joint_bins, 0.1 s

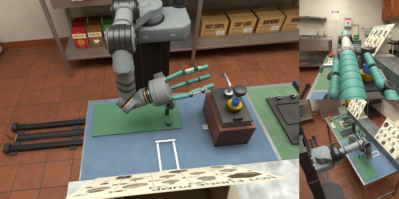R joints 41 -38 73 101 36 140 86, 523 163 1030, 1 95 33, 70 -24 67, 60. Torso joints 735. Base. Camera 1081 -63 1571, -66 3 -75, 8 100 -3

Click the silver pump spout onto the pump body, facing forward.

129 128 127 129 127 128 128 120 128 128 128 128
